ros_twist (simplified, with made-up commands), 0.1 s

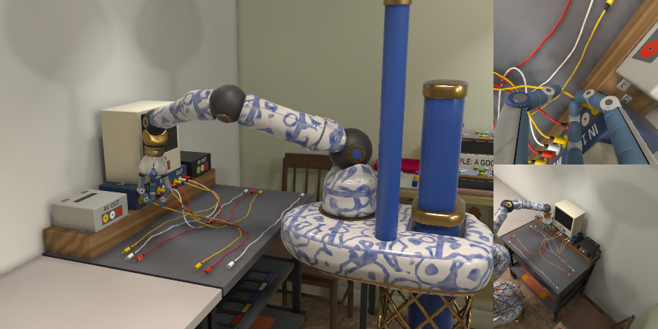R 673 17 103, 13 0 -99, 99 5 13, 17, tips 0 -34 147, 8 2 145, -8 2 145. Base. Camera -211 1329 608, 38 -89 -25, -92 -39 -2

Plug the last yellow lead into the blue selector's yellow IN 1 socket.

twist: {linear: {x: 0.014, y: 0.003, z: 0.008}, angular: {x: 0.00, y: -0.22, z: -0.09}}
gripper: {position: 0.002}
thumb: {thumb_x: 0.000, thumb_y: 0.000, thumb_z: 0.000}
index: {index_x: 0.000, index_y: 0.000, index_z: 0.000}
middle: {middle_x: 0.000, middle_y: 0.000, middle_z: 0.000}
cmd_vel: {linear: {x: 0.000, y: 0.000}, angular: {z: 0.00}}
